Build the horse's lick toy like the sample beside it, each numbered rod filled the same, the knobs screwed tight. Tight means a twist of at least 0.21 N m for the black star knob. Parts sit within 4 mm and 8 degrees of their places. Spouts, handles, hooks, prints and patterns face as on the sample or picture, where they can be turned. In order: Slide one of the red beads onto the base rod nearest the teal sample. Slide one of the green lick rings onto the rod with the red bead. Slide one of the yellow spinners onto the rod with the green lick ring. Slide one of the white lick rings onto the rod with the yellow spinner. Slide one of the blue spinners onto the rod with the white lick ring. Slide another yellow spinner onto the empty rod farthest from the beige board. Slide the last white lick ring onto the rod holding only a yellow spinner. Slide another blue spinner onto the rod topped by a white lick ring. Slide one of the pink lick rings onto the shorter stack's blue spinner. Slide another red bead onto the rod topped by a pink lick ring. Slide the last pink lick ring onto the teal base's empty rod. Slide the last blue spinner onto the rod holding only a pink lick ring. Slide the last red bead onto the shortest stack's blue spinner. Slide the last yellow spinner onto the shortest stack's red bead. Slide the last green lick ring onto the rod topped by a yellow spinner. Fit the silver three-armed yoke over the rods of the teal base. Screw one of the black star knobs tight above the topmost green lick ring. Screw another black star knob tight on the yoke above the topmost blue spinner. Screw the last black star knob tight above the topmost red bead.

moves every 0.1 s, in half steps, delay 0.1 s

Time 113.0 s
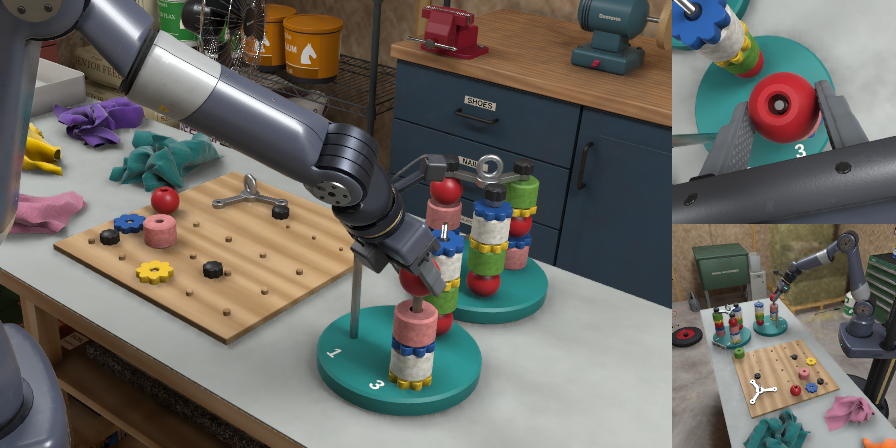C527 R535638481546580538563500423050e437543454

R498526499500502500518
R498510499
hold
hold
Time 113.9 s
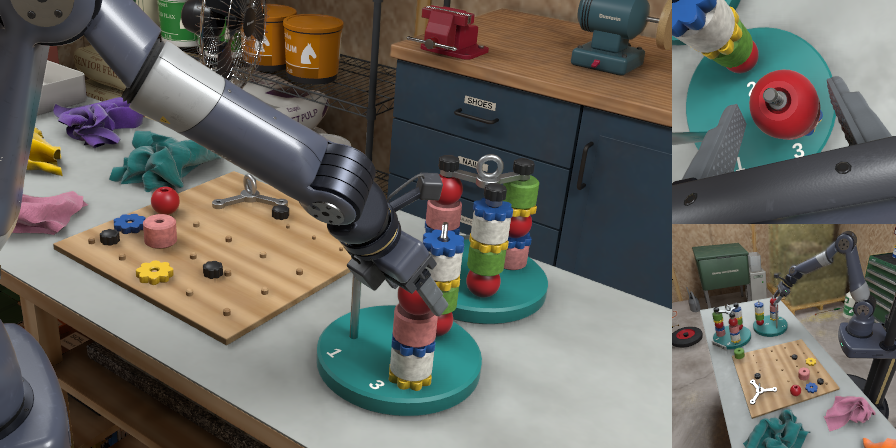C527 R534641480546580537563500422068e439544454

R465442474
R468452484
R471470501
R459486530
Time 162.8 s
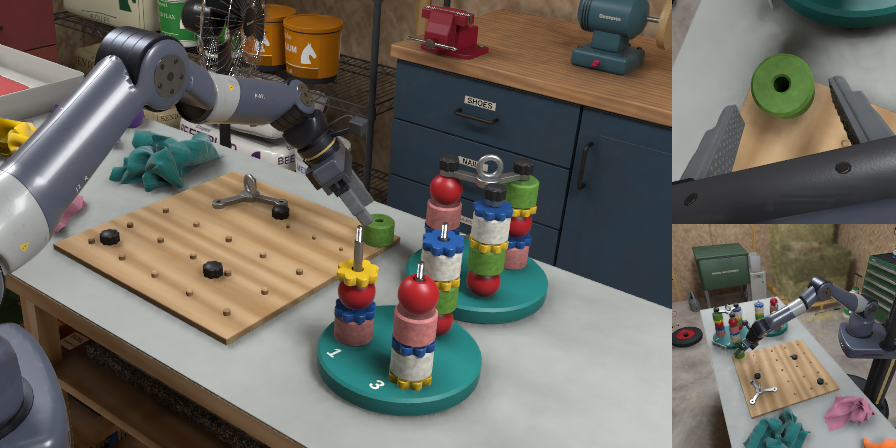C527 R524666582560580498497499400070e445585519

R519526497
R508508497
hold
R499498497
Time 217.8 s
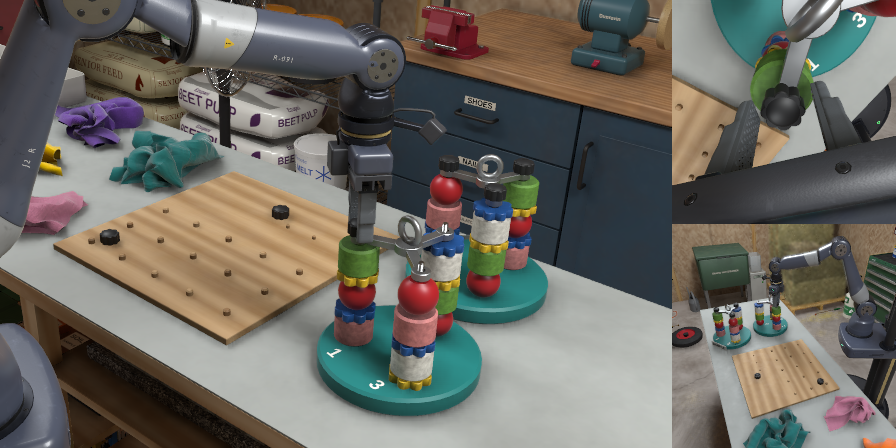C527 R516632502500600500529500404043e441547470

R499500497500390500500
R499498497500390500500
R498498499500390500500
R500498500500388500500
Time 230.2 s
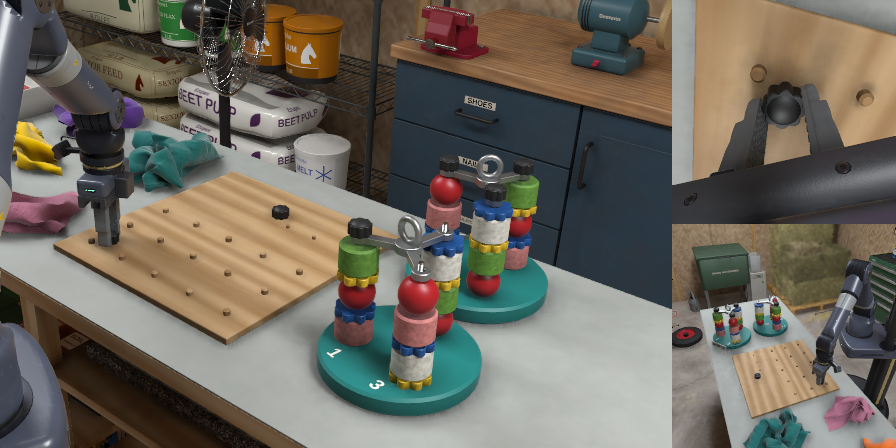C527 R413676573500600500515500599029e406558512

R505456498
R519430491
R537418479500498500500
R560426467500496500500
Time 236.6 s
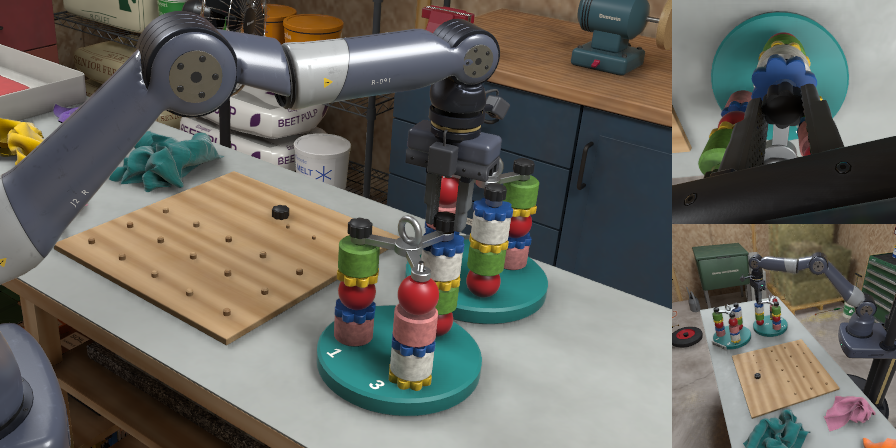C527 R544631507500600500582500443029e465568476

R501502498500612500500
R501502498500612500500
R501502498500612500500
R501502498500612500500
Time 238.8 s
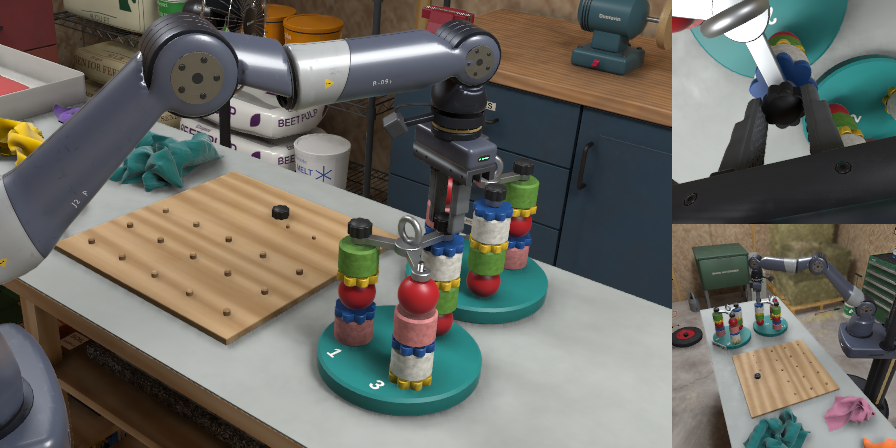C527 R544631507499600500446500584029e465569476

hold
R499498497500500500514
hold
hold
hold
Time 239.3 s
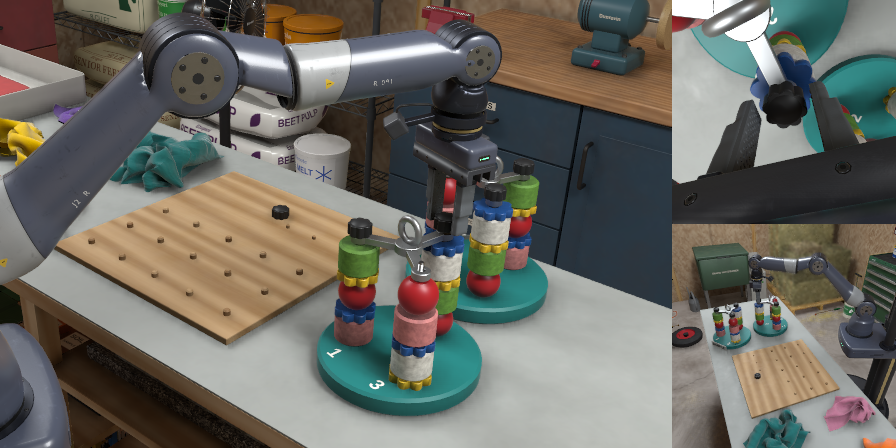C527 R544631507499600500446500584043e465569476

R498498499500496500500
R499500497500462500500
R499502497500420500500
R499500497500396500500
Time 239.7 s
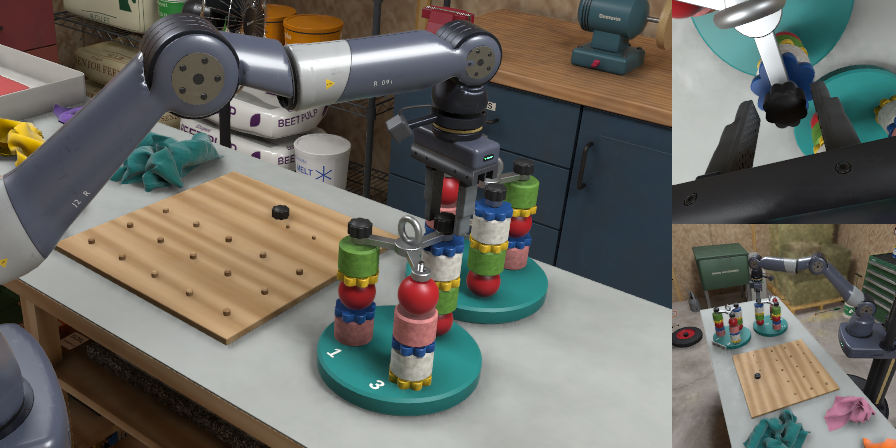C527 R545631507499600500430500572043e466569476

R499500497500390500500
R499498497500390500500
R498498499500390500500
R498498499500390500500
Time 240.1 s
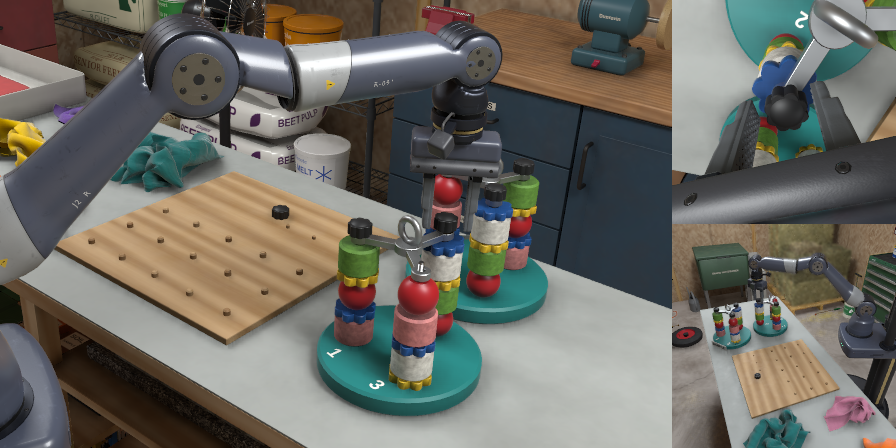C527 R545631507499600499400499498043e466569476

R498498499500390500500
R499498497500390500500
R499498497500388500500
R498498499500388500500
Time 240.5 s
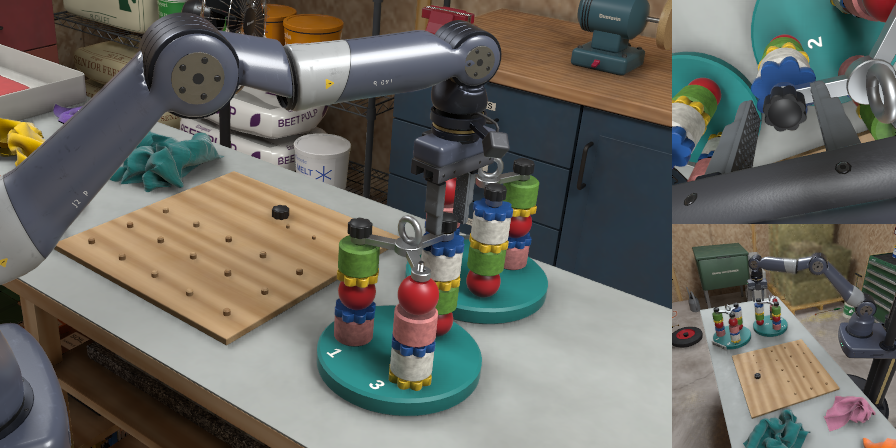C527 R545631507500600499434499424043e465569477

R498498499500388500500
R498498499500390500500
R499498497500390500500
R499498497500388500500
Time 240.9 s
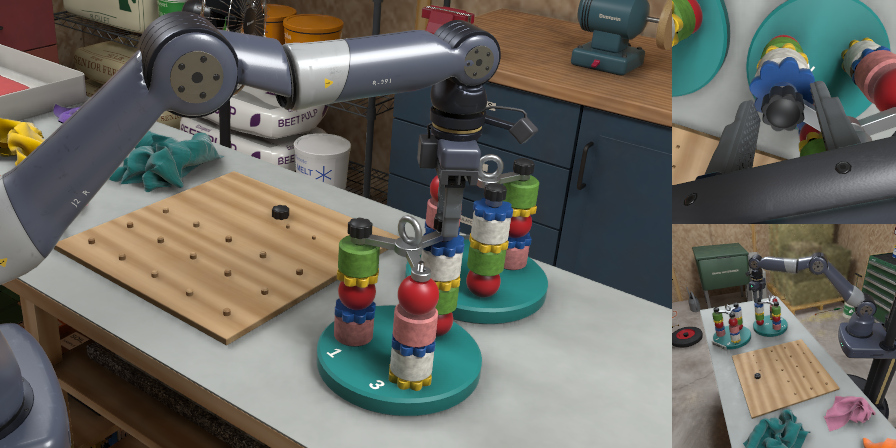C527 R545631507500600499512499401043e465568476

R498498499500390500500
R498498499500388500500
R498498499500388500500
R498498499500388500500
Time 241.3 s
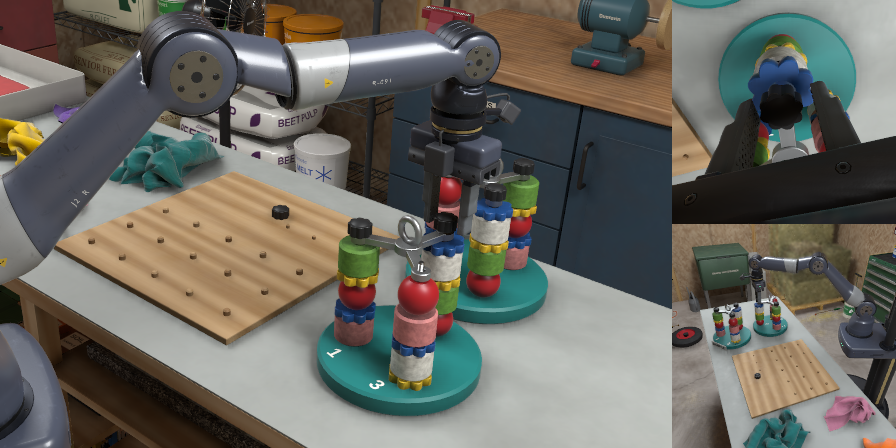C527 R545631507500600500582500443043e465568476

R498500499500388500500
R499500497500390500500
R499498497500390500500
R498498499500390500500
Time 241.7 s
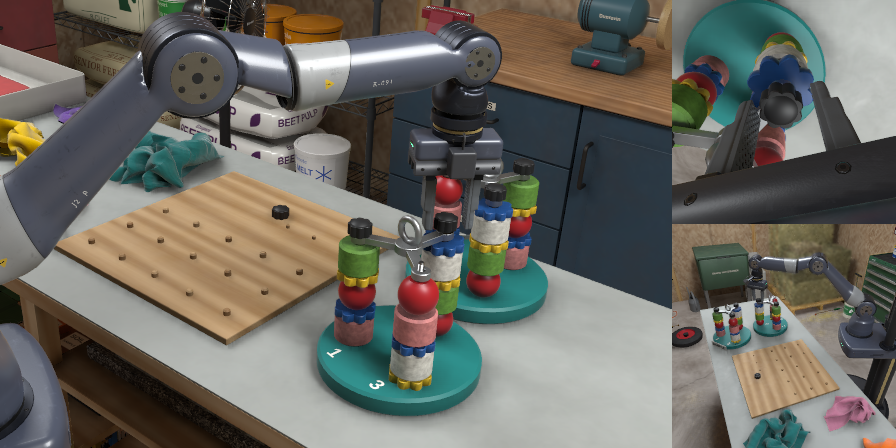C527 R545631507500600500597500523043e465569476

R498498499500388500500
R498498499500388500500
R499498497500388500500
R499498497500388500500
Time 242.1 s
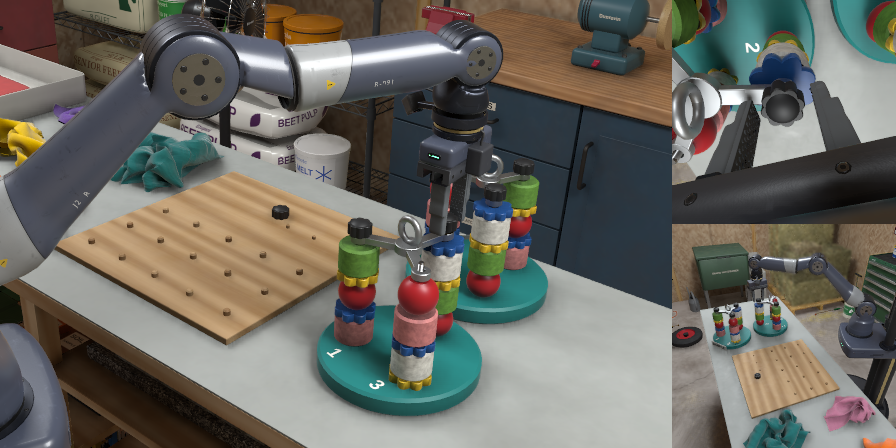C527 R545631507499600500549500587043e466569476

R496498498501392498460
R496500498501428498460
R498498499500472500462
R500498496500498500500
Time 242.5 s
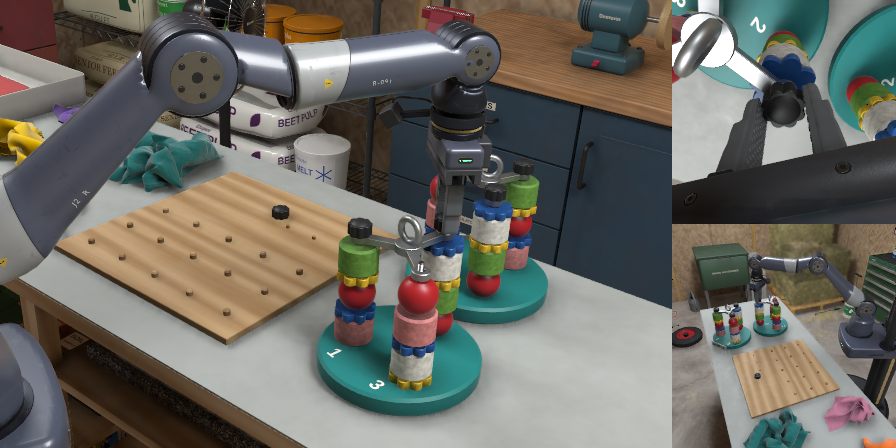C527 R544631507500600500487500599031e465569476

R500498496500510500500
R500498496500544500500
R500498496500584500500
R500498496500606500500
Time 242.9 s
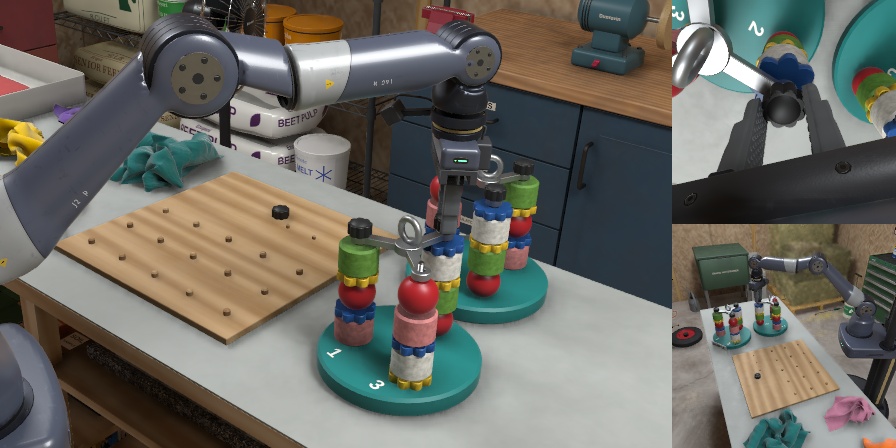C527 R544631507499600500509500600031e465569476

R499498497500612500500
R499498497500612500500
R501498498500610500500
R501498498500612500500
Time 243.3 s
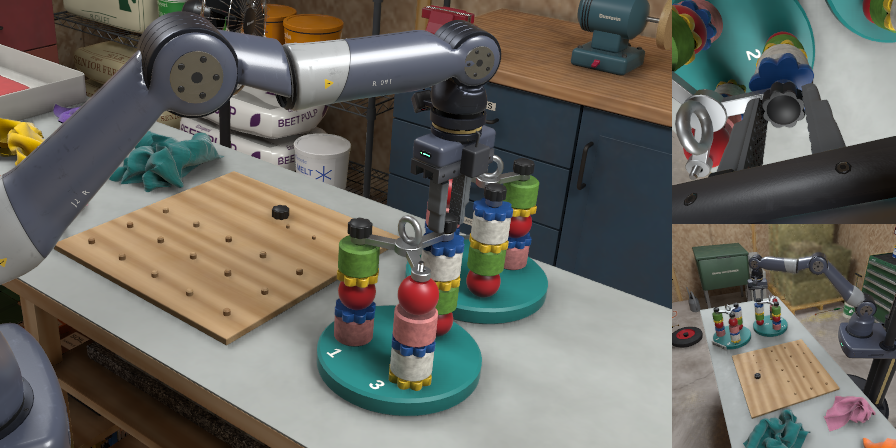C527 R544631507500600500579500561031e465568476

R501498498500612500500
R502498496500610500500
R502498496500610500500
R502498496500610500500
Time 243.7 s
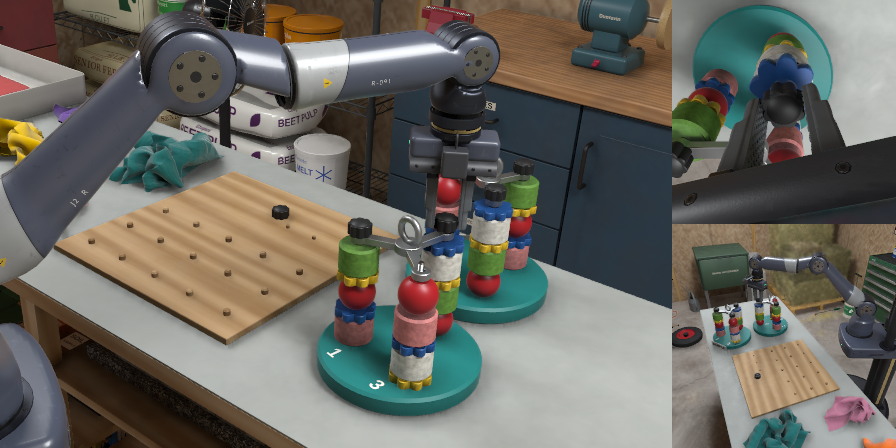C527 R544631507500600500599500483031e465568476

R502498496500612500500
R503498497500612500500
R503498497500612500500
R503498497500612500500
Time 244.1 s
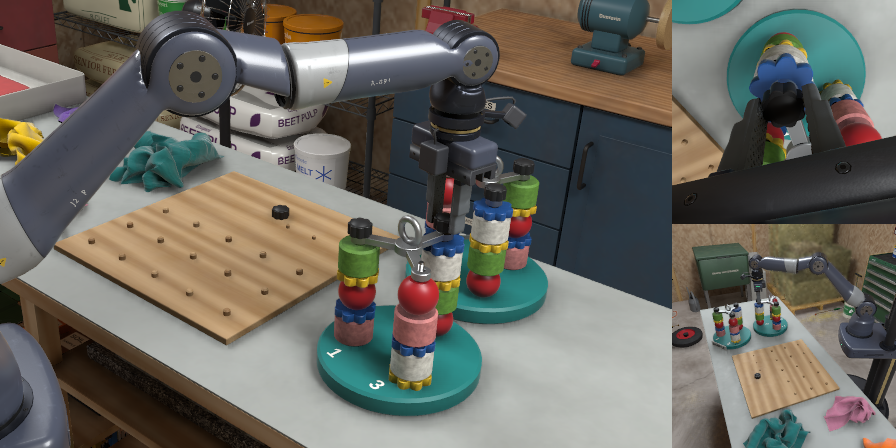C527 R544631507500600500554500416031e465568476

R503498497500612500500
R503498497501612498500
R504498495499610497500
R504498495499612497500
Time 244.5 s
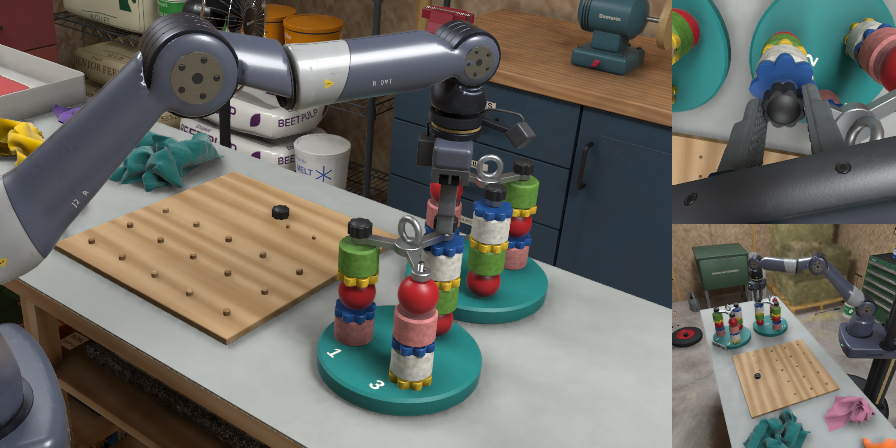C527 R544631507499600499464499407031e466569477

R502498494499612497500
R502498494498610499500
R502498494498610499500
R502498494498612499500
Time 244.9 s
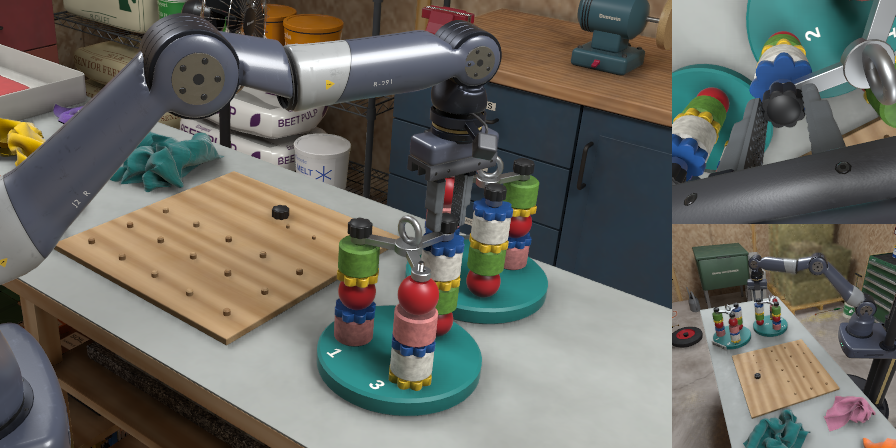C527 R544631507499600500411499454031e466569477

R502498494498612499500
R502498494498612499500
R500498494498612499500
R500500494498610499500
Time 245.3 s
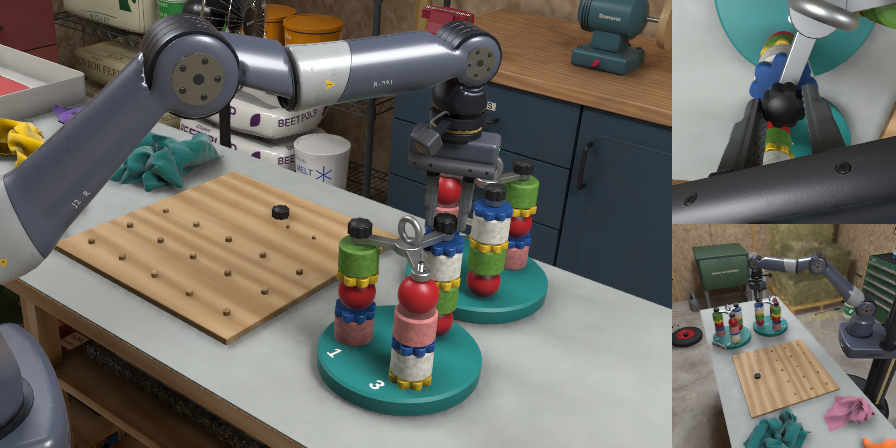C527 R544631507499600500406499535030e466569477

R500500494498610499500
R500498496500574500500
hold
R500498496498506499500
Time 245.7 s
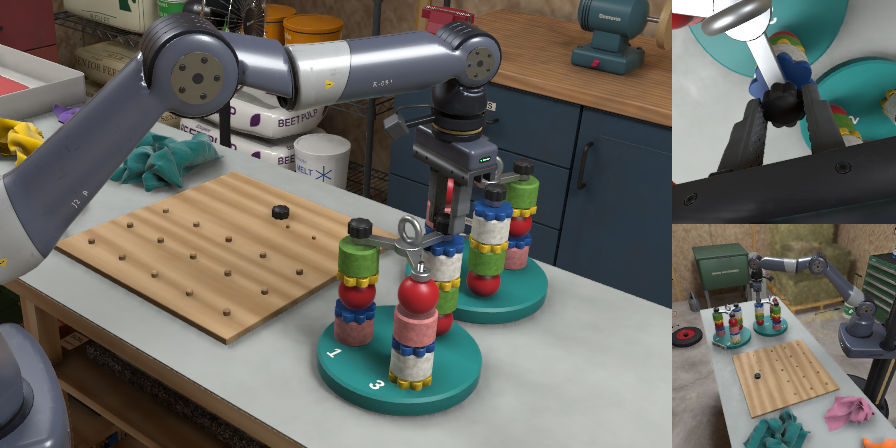C527 R544631507499600500446499584030e465569476

hold
hold
R500498496500500500513
hold
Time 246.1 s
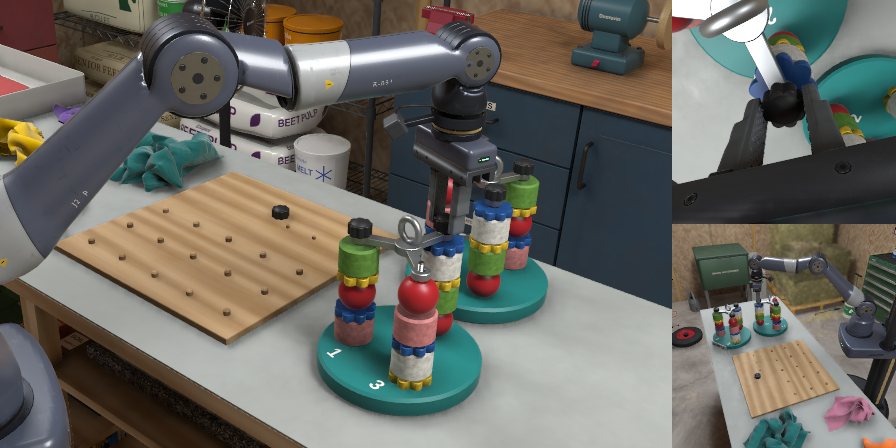C527 R544631507499600500447500585030e465569476

hold
hold
R498500499500496500500
R498500499500462500500
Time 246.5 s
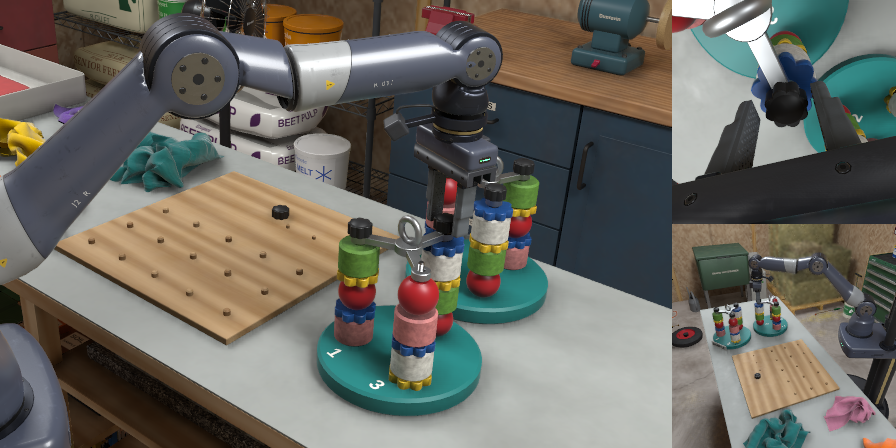C527 R545631507499600500446499584043e466569476

R499498497500418500500
R499498497500394500500
R499498497500390500500
R498498499500388500500
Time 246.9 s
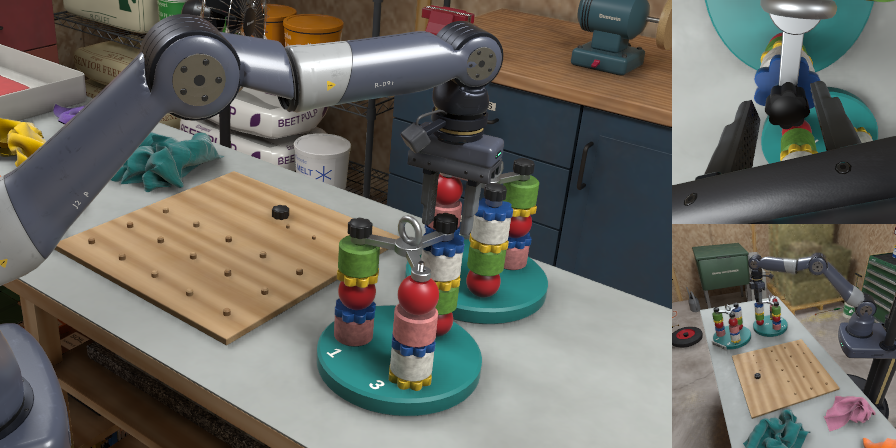C527 R545631507499600500408499539043e466569476

R498498499500388500500
R498500499500390500500
R498500499500388500500
R498498499500390500500
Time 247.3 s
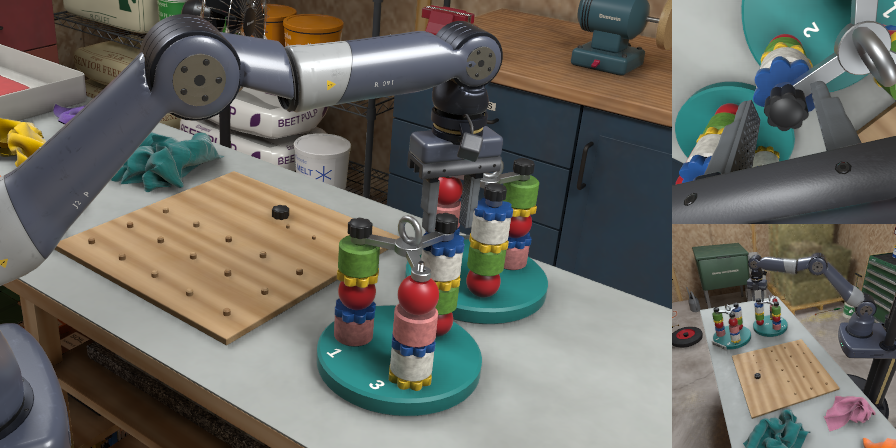C527 R545631507499600499410499457043e466569477

R499498497500388500500
R499498497500388500500
R498498499500388500500
R498498499500390500500
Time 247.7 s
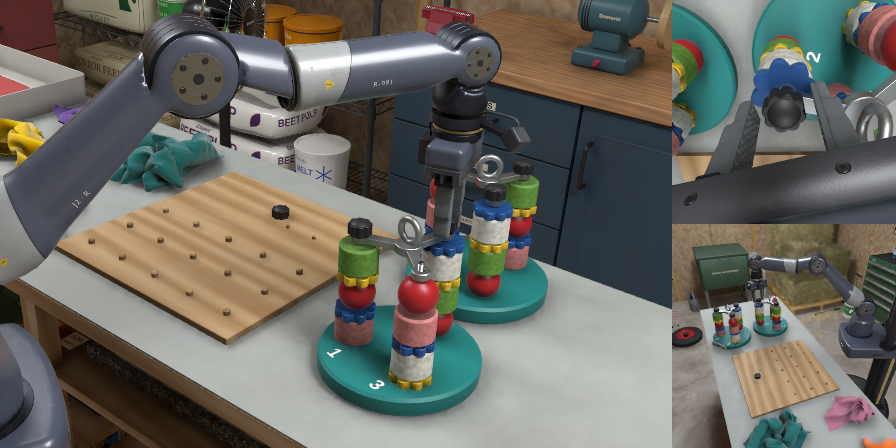C527 R545631507500600499471499404043e466569477

R498498499500390500500
R499498497500390500500
R499498497500390500500
R498498499500388500500
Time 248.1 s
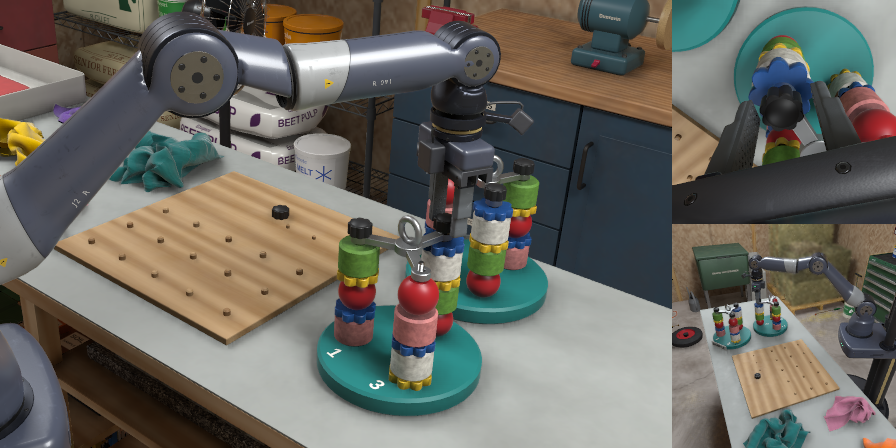C527 R545631507501600499552499415043e465569476

R498498499500390500500
R496498498500390500500
R496498498500390500500
R498498499500388500500
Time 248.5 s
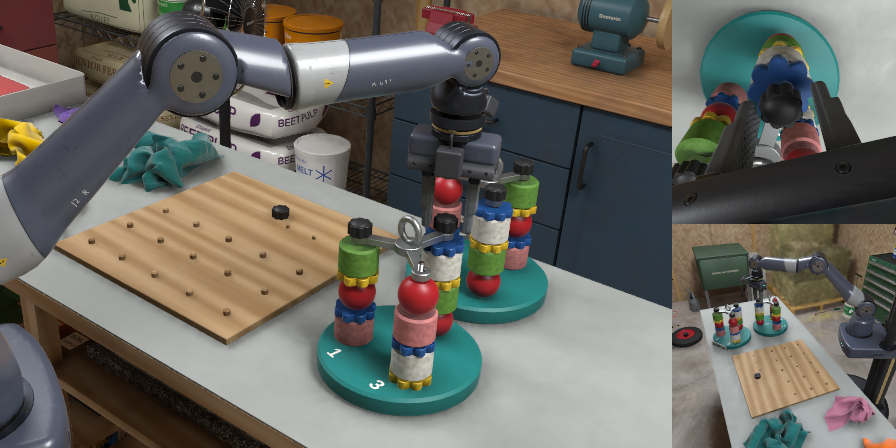C527 R545631507500600500598500482043e465568476

R499500497500390500500
R499500497500388500500
R498498499500390500500
R498498499500390500500
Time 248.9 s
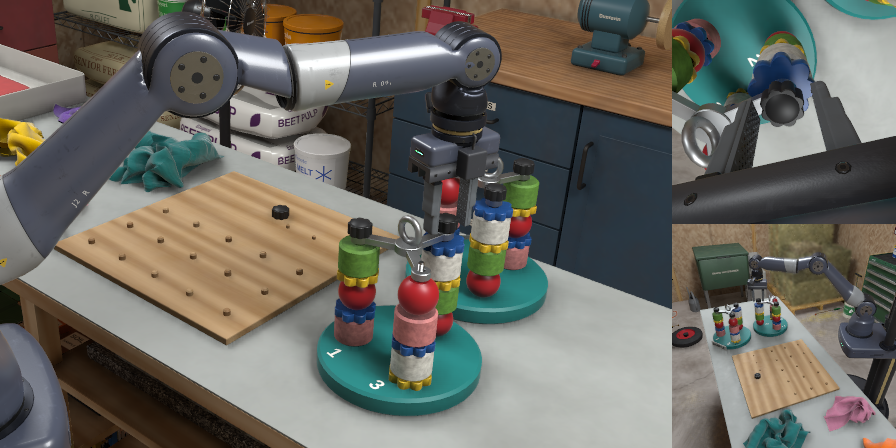C527 R545631507500600500580500560043e465568476

R498498499500388500500
R499498497500388500500
R499498497500394500460
R498500499500430500460
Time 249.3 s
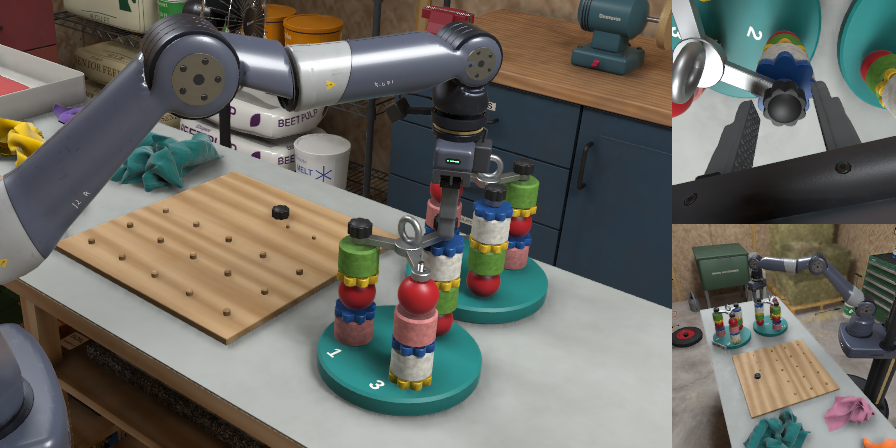C527 R545631507499600500508500600042e466569476

R498500499500472500463
R497500497500498500500
R497500497500510500500
R497500497500544500500
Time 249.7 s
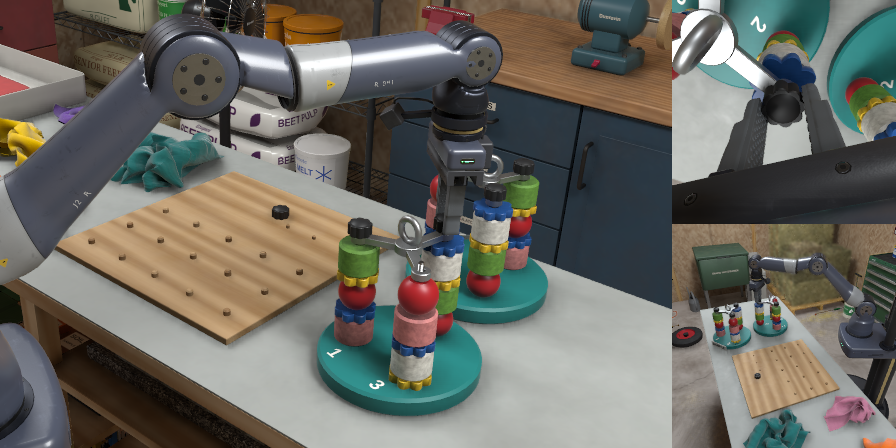C527 R545631507499600500487500599030e466569476

R497500497500584500500
R497500497500606500500
R499500497500612500500
R499500497500612500500
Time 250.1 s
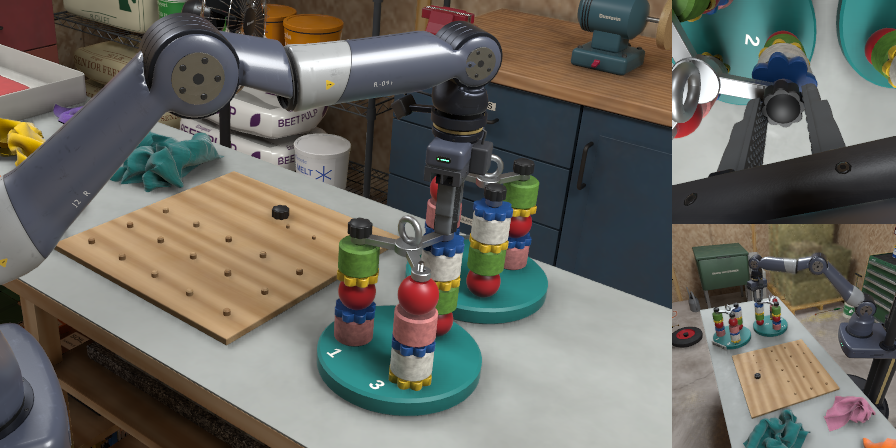C527 R545631507500600500547500588030e466569476

R499500497500612500500
R499500497500612500500
R500500500500612500500
R500500500500610500500
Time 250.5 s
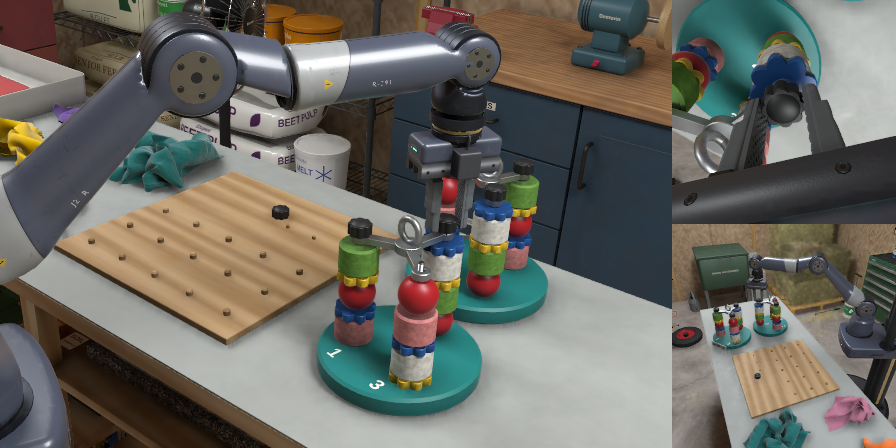C527 R544631507500600500597500523030e465568476

R501500498500610500500
R503500499500612500500
R503500499500610500500
R503500499500610500500
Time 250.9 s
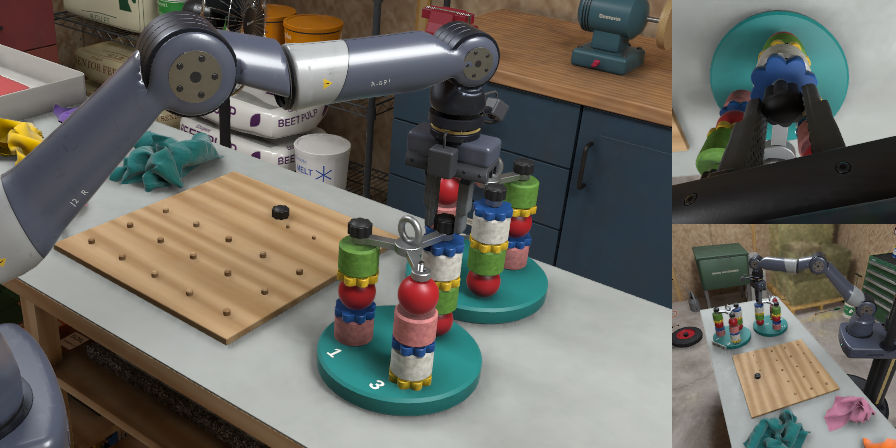C527 R544631507500600500583500444030e465568476

R503500499501612498500
R505500498499610497500
R505500498498610499500
R505500498499612497500
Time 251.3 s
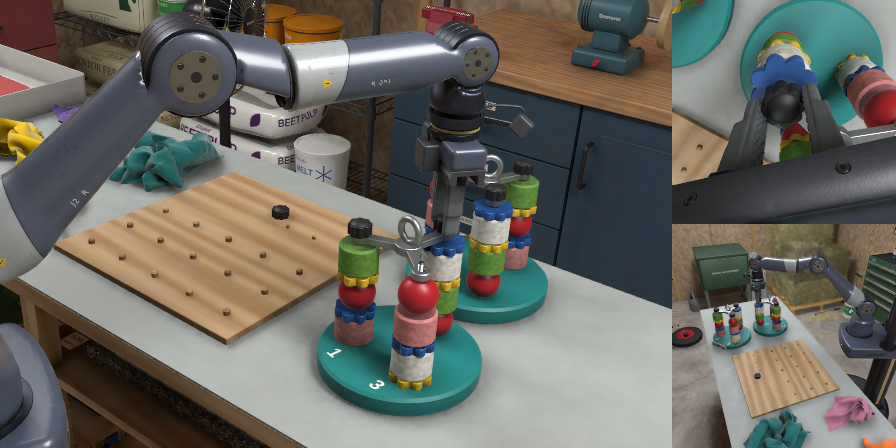C527 R544631507499600499515499401030e465569477

R504500495499610497500
R504500495499612497500
R504500495499610497500
R504500495498610499500
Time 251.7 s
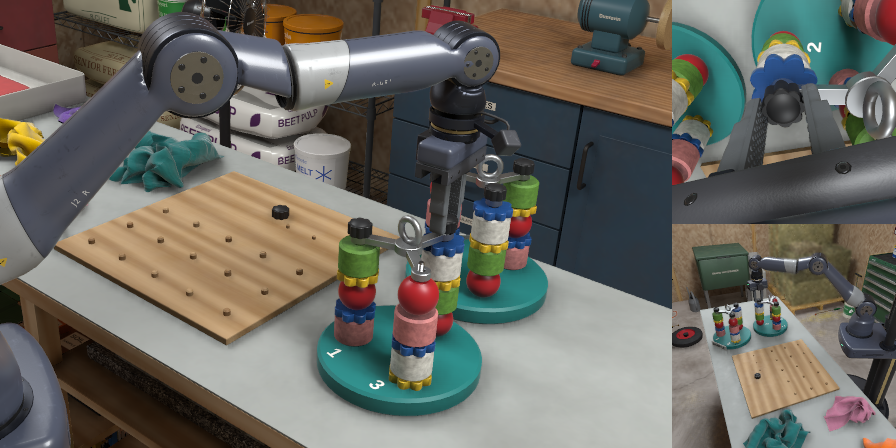C527 R544631507499600500437499422030e465569477

R503500493498612499500
R503500493498612499500
R503500493498612499500
R501500492498610499500
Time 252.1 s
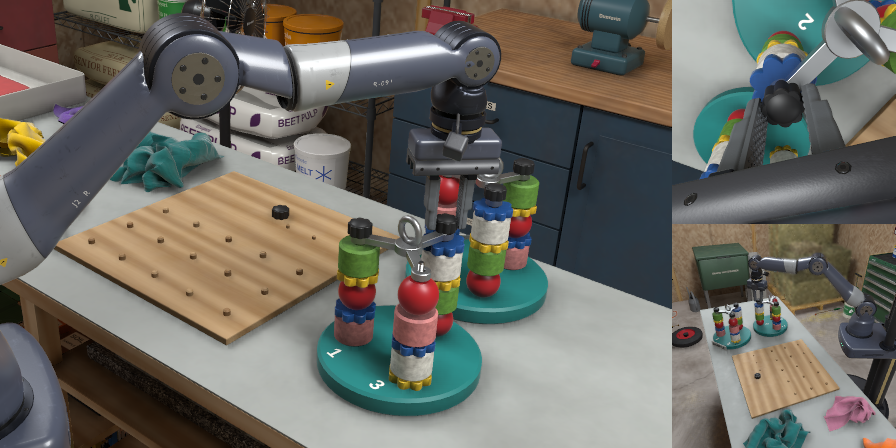C527 R544631508499600500400499494030e466569477

R500500494498612499500
R500500494498612499500
R500500494498608499500
R499500493500572500500
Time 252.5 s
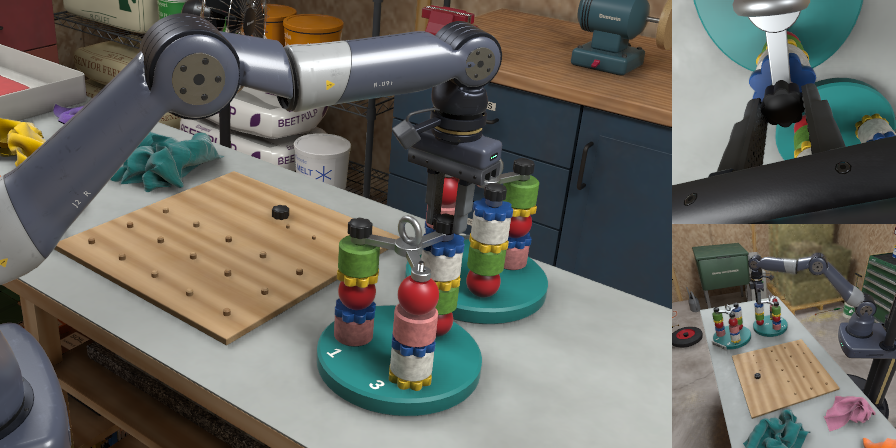C527 R545631508499600500429499570030e466569477

R499500493500528500500
hold
hold
R499498497500500500500
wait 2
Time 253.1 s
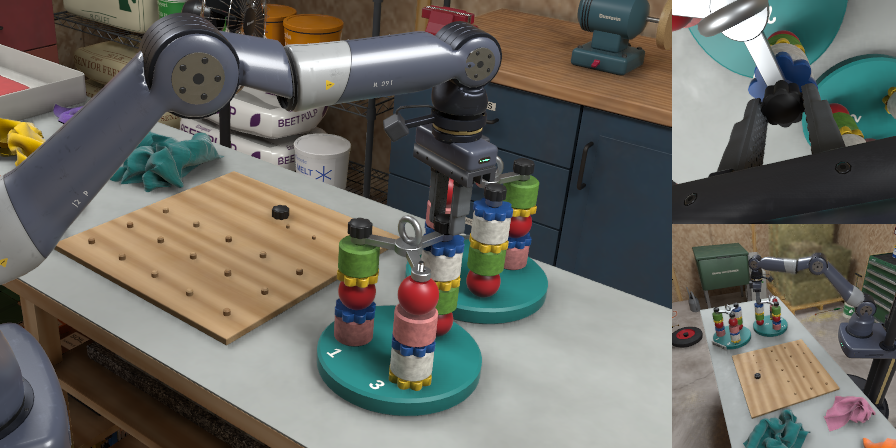C527 R545631507500600500447500585030e466569476

hold
R499498497500500500500
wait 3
R498498499500500500513
hold
hold
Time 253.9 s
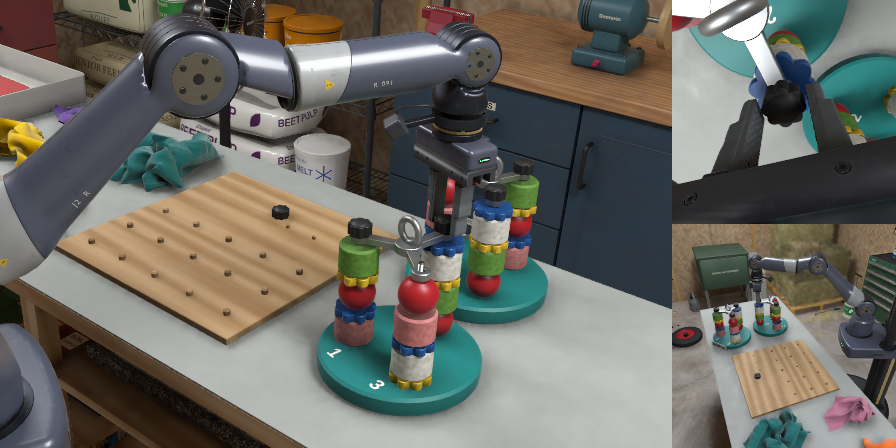C527 R545631507500600500447500585041e466569476

hold
R499500497500494500500
R497500497500458500500
R498500495500414500500
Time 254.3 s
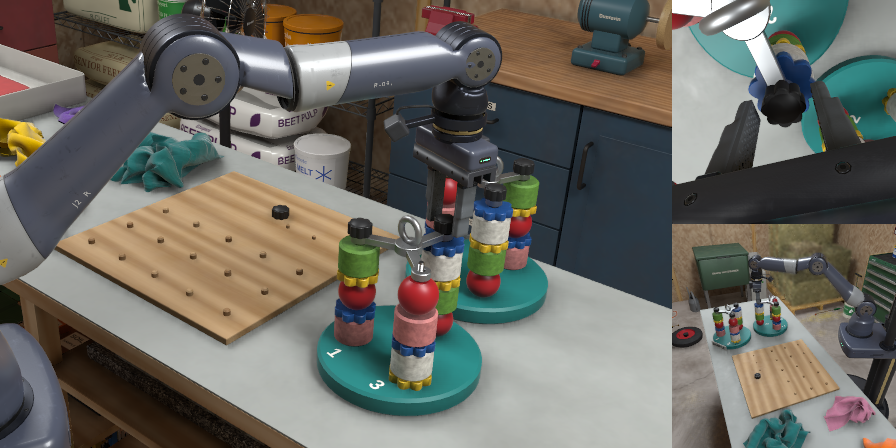C527 R545631507499600500442500582043e466569477

R500498496500392500500
R499498497500390500500
R498498499500390500500
R498498499500390500500
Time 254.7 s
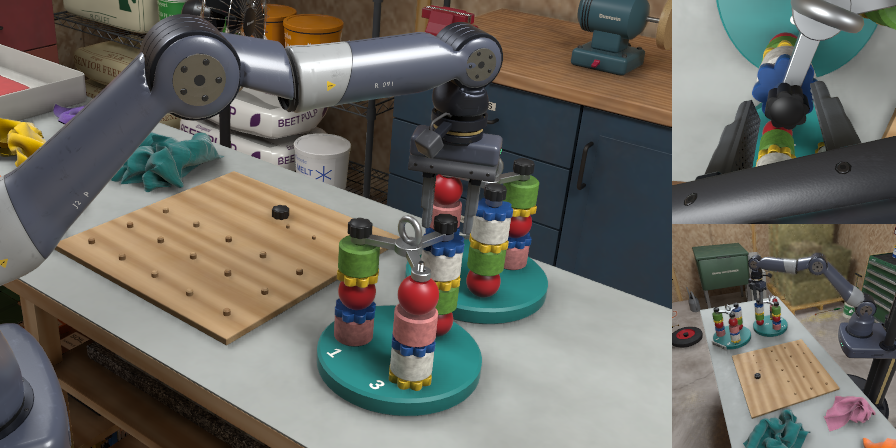C527 R545632507499600500401499516043e466569476

R498500499500390500500
R498500499500390500500
R499498497500388500500
R499498497500388500500
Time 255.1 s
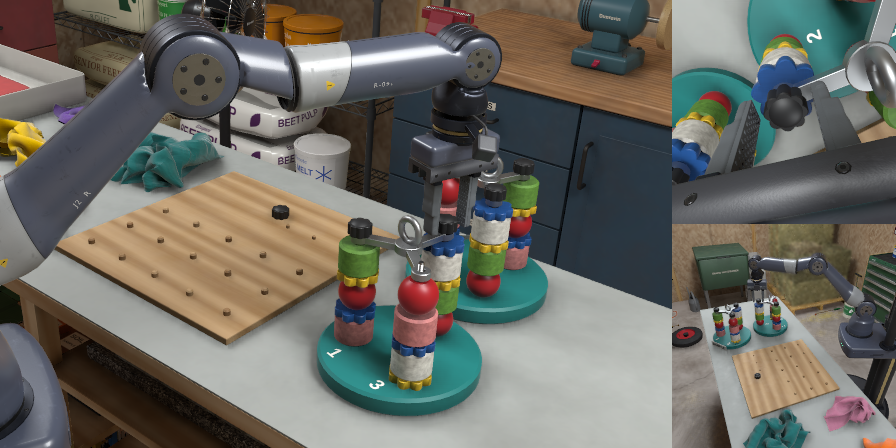C527 R545632507500600499422499438043e466569477

R499498497500388500500
R498498499500390500500
R498498499500390500500
R498498499500388500500
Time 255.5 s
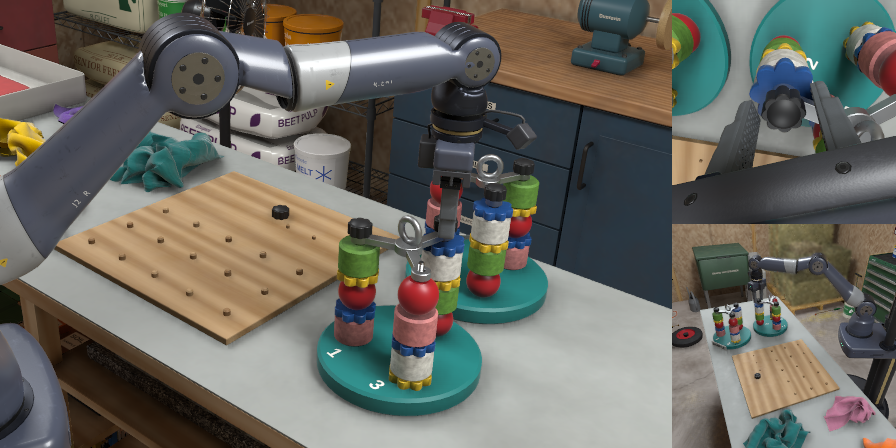C527 R545632507500600499494499400043e466569477

R498498499500388500500
R498498499500390500500
R498498499500388500500
R499498497500388500500
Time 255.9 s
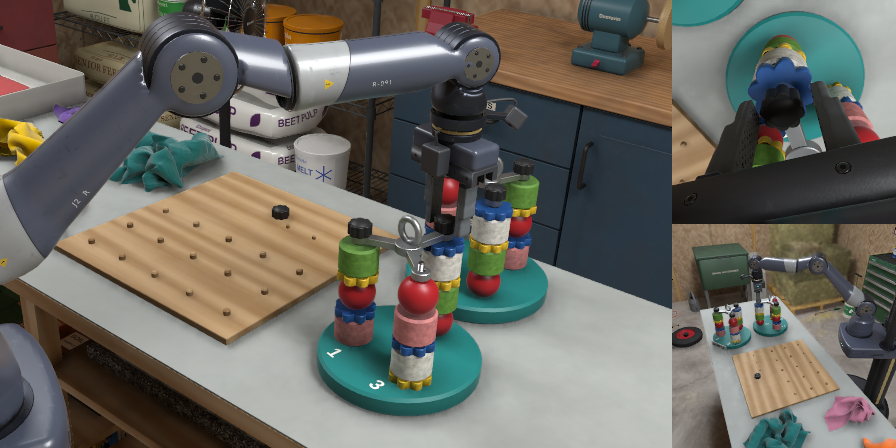C527 R545631507500600500570499429043e465569477

R497500497500388500500
R496500498500390500500
R498498499500390500500
R500498500500388500500
